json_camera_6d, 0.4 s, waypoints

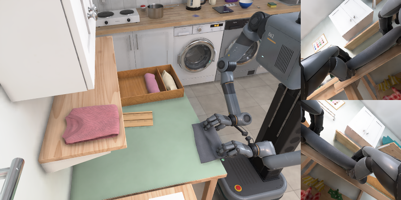R 310 159 1142, -83 53 20, -52 -59 -61, 9, tips 17 37 122, 25 62 124, 6 61 124, -13 40 63. L 342 260 1017, -84 48 24, 52 59 62, 12, tips 18 -36 122, 25 -64 124, 6 -65 124, -13 -41 58. Base. Camera 1699, -5 -77 -64
{"right": {"position": [0.310, 0.159, 1.142], "rotation": [0.205, 0.613, -0.763, -0.525, -0.589, -0.615], "gripper": 0.009, "thumb": [0.017, 0.037, 0.122], "index": [0.025, 0.062, 0.124], "middle": [0.006, 0.061, 0.124], "ring": [-0.013, 0.040, 0.063]}, "left": {"position": [0.342, 0.260, 1.017], "rotation": [-0.159, -0.645, 0.747, 0.517, 0.590, 0.620], "gripper": 0.012, "thumb": [0.018, -0.036, 0.122], "index": [0.025, -0.064, 0.124], "middle": [0.006, -0.065, 0.124], "ring": [-0.013, -0.041, 0.058]}, "base": [0.000, 0.000, 0.000]}

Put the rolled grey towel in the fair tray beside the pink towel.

{"right": {"position": [0.310, 0.158, 1.141], "rotation": [0.211, 0.611, -0.763, -0.513, -0.595, -0.619], "gripper": 0.000, "thumb": [0.018, 0.043, 0.120], "index": [0.025, 0.058, 0.123], "middle": [0.006, 0.057, 0.122], "ring": [-0.013, 0.041, 0.059]}, "left": {"position": [0.342, 0.259, 1.016], "rotation": [-0.159, -0.645, 0.747, 0.517, 0.590, 0.620], "gripper": 0.000, "thumb": [0.018, -0.042, 0.120], "index": [0.025, -0.058, 0.123], "middle": [0.006, -0.062, 0.123], "ring": [-0.013, -0.042, 0.057]}, "base": [0.000, 0.000, 0.000]}
